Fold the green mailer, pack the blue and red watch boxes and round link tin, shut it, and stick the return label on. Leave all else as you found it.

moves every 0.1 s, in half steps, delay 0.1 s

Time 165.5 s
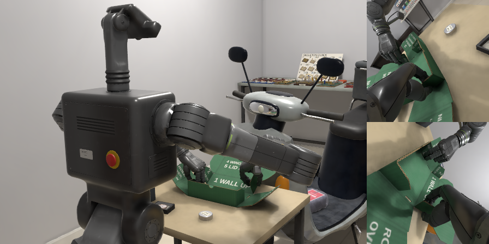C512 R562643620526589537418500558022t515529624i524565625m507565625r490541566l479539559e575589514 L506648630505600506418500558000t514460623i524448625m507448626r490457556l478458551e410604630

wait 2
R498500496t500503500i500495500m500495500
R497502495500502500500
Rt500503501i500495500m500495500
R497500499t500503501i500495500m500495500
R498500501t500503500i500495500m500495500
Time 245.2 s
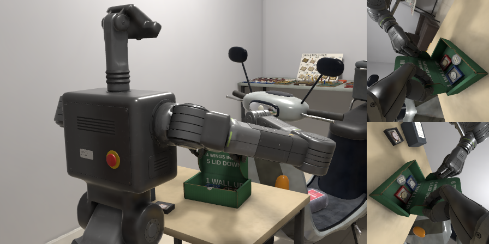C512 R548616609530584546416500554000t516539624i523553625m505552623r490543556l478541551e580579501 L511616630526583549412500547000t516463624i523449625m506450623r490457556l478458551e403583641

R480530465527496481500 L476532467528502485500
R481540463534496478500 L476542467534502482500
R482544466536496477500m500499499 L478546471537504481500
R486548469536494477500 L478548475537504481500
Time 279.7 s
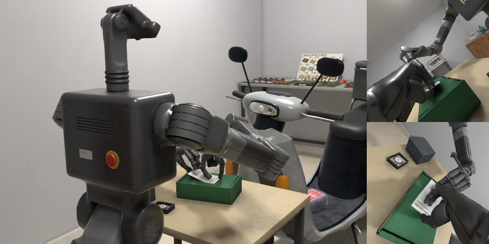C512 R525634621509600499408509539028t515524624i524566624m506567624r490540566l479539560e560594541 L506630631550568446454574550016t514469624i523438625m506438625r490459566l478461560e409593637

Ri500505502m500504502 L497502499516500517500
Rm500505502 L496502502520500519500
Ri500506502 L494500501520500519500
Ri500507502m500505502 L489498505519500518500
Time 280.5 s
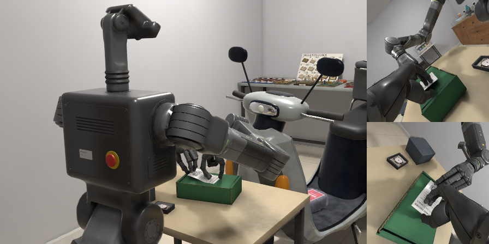C512 R525634621509600499408509539029t515524624i523567625m506568625r490540566l479539560e560594541 L500632634533588465440548564016t515469624i523438625m506438625r490459566l478461560e404582641

Ri500509502 L471494518497500497500
L480496514497500497500
hold
Ri501510501m501505502 L500500500
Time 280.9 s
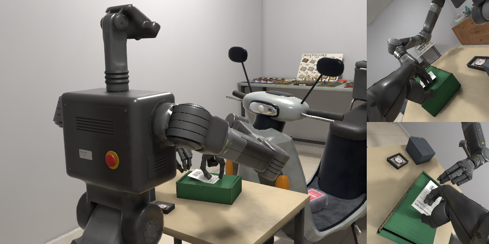C512 R525634621509600498408509539029t515524624i523567625m506569625r490540566l479539560e561594541 L496631636534587464441550564016t515469624i523438625m506438625r490459566l478461560e401582641

hold
Rm501505502
Ri501510502
R506512493 L501496497507492510500t500506500i500494500m500493500
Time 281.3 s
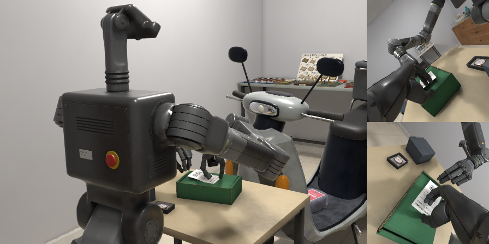C512 R525634621509600499408509539030t515524624i524569625m507569625r490540566l479539560e561594541 L496631636533587464440549563016t515469624i523438625m506438625r490459566l478461560e401582641

R510502484 L502488495524474533500i500493500
R515494475m500504502 L503480492536460550500
R514494467 L505478487539458552500
R510498465i500499500m500500501 L512480483538460549500e539386517
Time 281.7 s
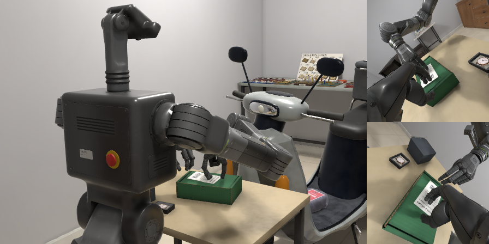C512 R527633617510599498409510539037t515524624i524578627m507574627r490540566l479539560e563594538 L495629636511599490417515554028t515475624i523431625m506431625r490459566l478461560e398566644

R507502468i499493499m500496499 L518486483535464543500e567386511
R506508480i499492498m500495498 L526508484521478526500m500499500e566438505
R503512492 L529528482e554488502
R499512498 L518540487
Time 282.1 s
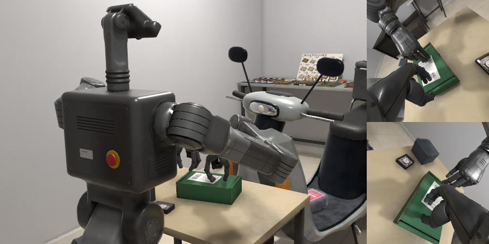C512 R528634613510600498409510539031t515524624i523571625m507570625r490540566l479539560e564595534 L500631633491599506409489539029t515475624i523431625m506431625r490459566l478461560e411552646

R503508503i500498500 L505530496
R514506516 L498518496
R523506531i500499501m499501500
R526506538i500500501 Lt500501501i501498501m500500501
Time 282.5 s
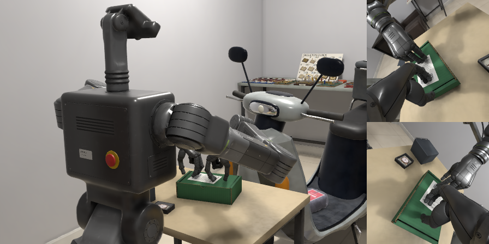C512 R530634617509600498408509539029t515524624i524567625m507568625r490540566l479539560e563594537 L501634632492599506409490539028t515475624i523433625m506431625r490459566l478461560e413554646

R529502535m499501501
R541492508i500503501m500501501 Li501497501
R552486478 Li501496501
R560492459
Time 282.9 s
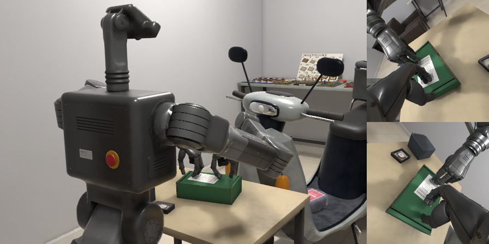C512 R540633618510599498409510539030t515524624i524569626m506569625r490540566l479539560e564592538 L501634632492600506409491539028t515476625i523433625m506432625r490459566l478461560e413554646

R557502456 Li501495501m501498501
R536512473e516498473 L493506494501498502500
R513514490 L491506491i501494501
L488506479m500498501
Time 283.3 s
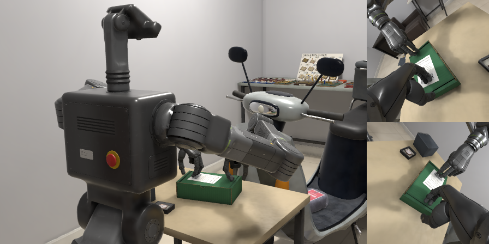C512 R546634613510600498408510539030t515524624i524569626m506569625r490540566l479539560e568592532 L501634632492600506408490538029t515476625i524432625m507431625r490459566l478461560e412553646

R501510497 L492508473i501495501m500498501
L512508468
L533508467
Ri500501500m501501500 L547506468i502494501m500497501
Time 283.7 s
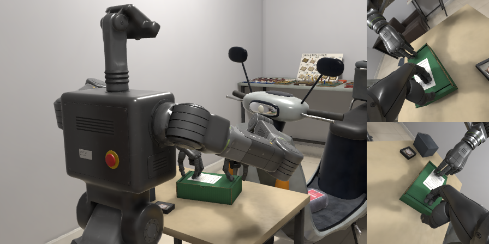C512 R546634613510600498408509539030t515524624i524569625m506569625r490540566l479539560e568592532 L503634626492600506408490538028t515476625i524433625m506432625r490459566l478461560e416552646

L548506469m500496501
L543506474i501492501
L538506482m500495501
L533506505i501492501e539500493
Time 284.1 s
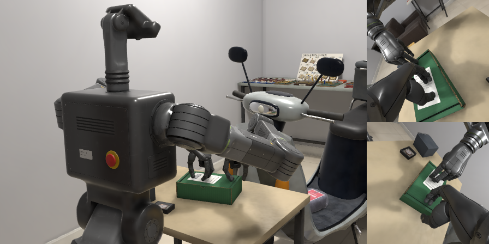C512 R546634613509600498408509539030t515524624i524569625m507569625r490540566l479539560e568592532 L512634621492599506408490538029t515476625i524432625m506432625r490459566l478461560e426553645

L528504527i501492501e524502495
L524504542m500496502e516512497
L517504543
L494506536i499497501
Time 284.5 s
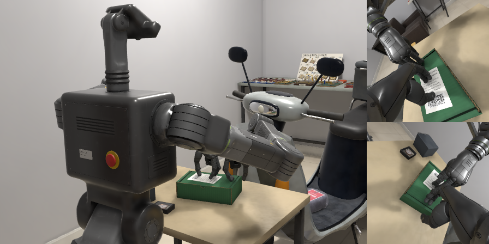C512 R546634613509600498408509539031t515524624i524570625m507569625r490540566l479539560e568592532 L518634628492600505408490539033t515476625i525426625m506429626r490459566l478461560e429554644

Rm499500500 L472508530
Rm499500500 L454508530i498502501m500500501
Rm499500501 L446510531i499505500m500501500
L443510533i498513499m500502499
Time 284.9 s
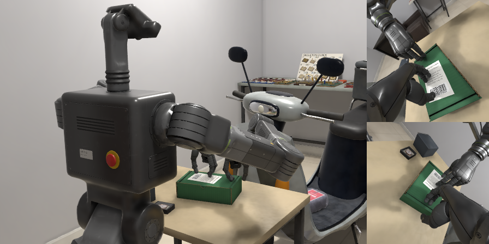C512 R546634613509600499408509539031t515524624i524570625m506570625r490540566l479539560e568592532 L511633633493600505408492539037t515476625i525419627m506428627r490459566l478461560e421555645

R502506499 L444508530i499513499m500503499
R504496498 L454494519i499512499m500502499
R510480493 L458478510i499509499
R530454484 L443454504i500503499
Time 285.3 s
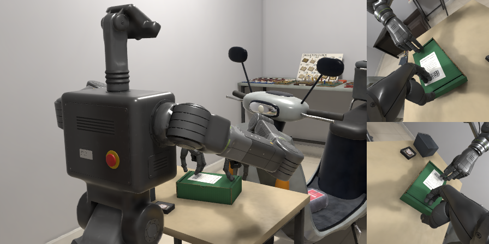C512 R548632612510599498408510539031t515524624i524570625m506570626r490540566l479539560e568591531 L500631638492599506408490539029t515476625i523434625m506431625r490459566l478461560e412554646

R544440475 L426444501i500498500
R529458482m501500499 L448462497
L481486498
Li500499500
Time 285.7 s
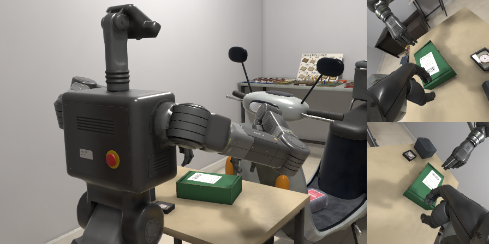C512 R553625609510599498409510539031t515524624i524570625m506570625r490540566l479539560e571587529 L491624638492599506408490538030t515476625i523432626m506431625r490459566l478461560e401550645

hold
R499498498
hold
L497498497
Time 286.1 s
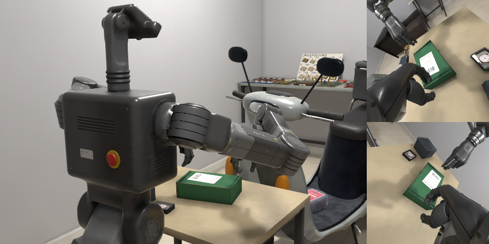C512 R553625610510599498409510539031t515524624i524570625m507570625r490540566l479539560e571587529 L492625638491599506408490539030t515476625i523431625m506431625r490459566l478461560e401550645

L497498497
hold
hold
L499498498
Le498514501
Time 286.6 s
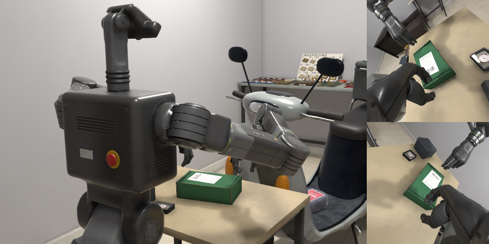C512 R553625610510599498409510539031t515524624i524570625m507570625r490540566l479539560e571587529 L491625638491599506408490539030t515476625i523431625m506431625r490459566l478461560e401550645

Le494534501
Le491550500
Le490554498
Le489556496
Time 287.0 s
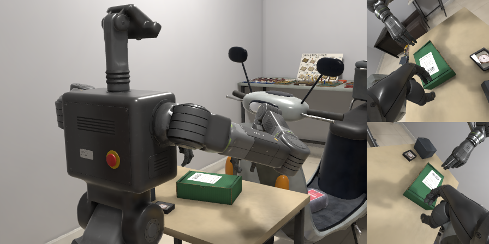C512 R553625610510599498409510539031t515524624i524570625m507570625r490540566l479539560e571587529 L491625638491599506408490539030t515476625i523431625m506431625r490459566l478461560e399559645

Le493558494
Le497558493
Le500558491
Le501558488
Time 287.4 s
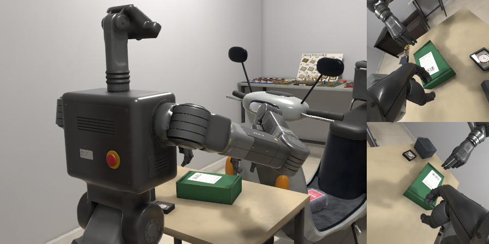C512 R553625610510599498409510539031t515524624i524570625m507570625r490540566l479539560e571587529 L491625638491599506408490539030t515476625i523431625m506431625r490459566l478461560e397571643

Le505558487
Le509558485
Le510560482
Le513560481
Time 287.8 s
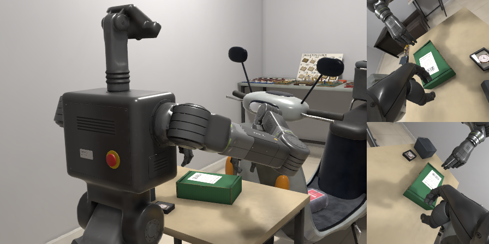C512 R553625610510599498409510539031t515524624i524570625m507570625r490540566l479539560e571587529 L491625638491599506408490539030t515476625i523431625m506431625r490459566l478461560e398583640

Le516560477
Le521560475
Le524560471
Le530560469
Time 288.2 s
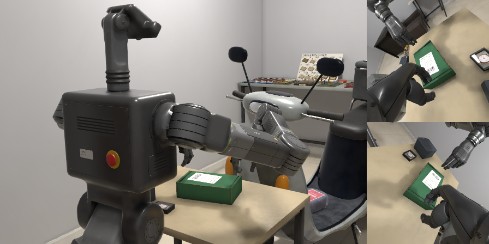C512 R553625610510599498409510539031t515524624i524570625m507570625r490540566l479539560e571587529 L491625638491599506408490539030t515476625i523431625m506431625r490459566l478461560e402596635

Le533556467
Le539556465
Le543554460
R502496495t500497500i500503500m500503500 L496496495t500501500i500498500m500499500e541550459
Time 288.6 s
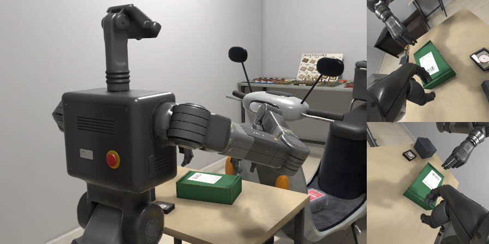C512 R553625610510599498409510539031t515524624i524570625m507570625r490540566l479539560e571587529 L491625638491599505408490539030t515476625i523431625m506431625r490459566l478461560e409608627

R514480474506512504500t500492500i500508500m500508500 L468480488502490495500t500507500i500493500m500493500e496538467
R526464446510524508500t500486500i500513500m500513500 L435464479503478488500t500512500i500487500m500488500e443526471
R534452430514530511500i500512500m500512500 L416452475503470483500t500513500i500487500m500487500
R534452430516530510500i500507500 L414452471502470481500
